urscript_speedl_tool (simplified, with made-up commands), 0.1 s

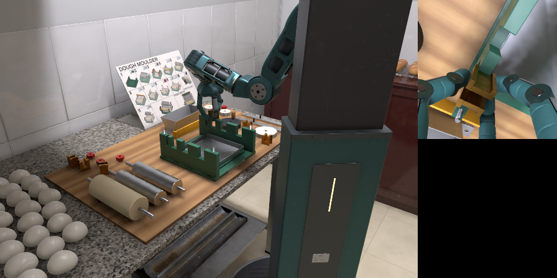R 4 514 1241, 4 100 3, -64 5 -77, 22, tips 0 -31 155, 12 7 153, -12 7 153. Base. Camera 644, -1 44 90, 100 1 0

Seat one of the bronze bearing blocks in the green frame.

speedl(in_tool([-0.002, 0.002, 0.023, 0.00, 0.00, 0.00]), a=5)
rq_move(242)
set_thumb([0.000, 0.000, 0.000])
set_index([0.000, 0.000, 0.000])
set_middle([0.000, 0.000, 0.000])
set_base([0.000, 0.000, 0.00])
